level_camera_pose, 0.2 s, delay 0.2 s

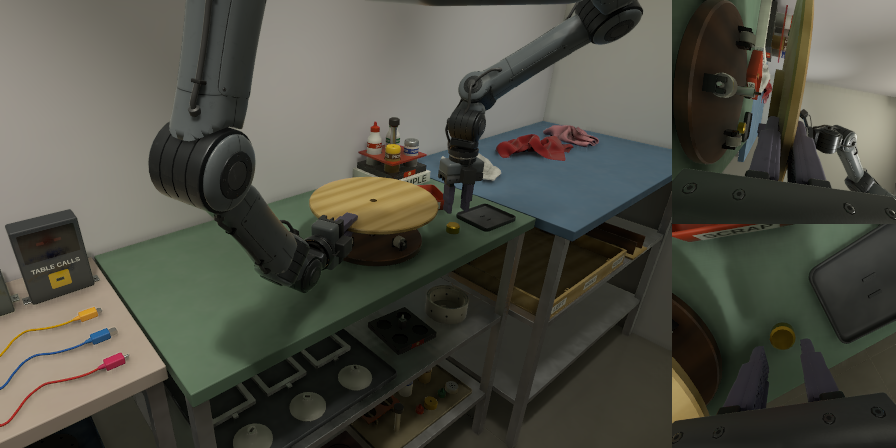R 304 499 1079, 1 100 0, 97 -1 24, 36. L 32 465 918, 48 -2 88, 0 -100 -2, 14. Base. Camera 569, 0 45 89, 100 -1 0
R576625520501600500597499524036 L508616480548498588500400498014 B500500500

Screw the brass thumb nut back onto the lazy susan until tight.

R575627520501600500597499524036 L508616480548497588499400497000
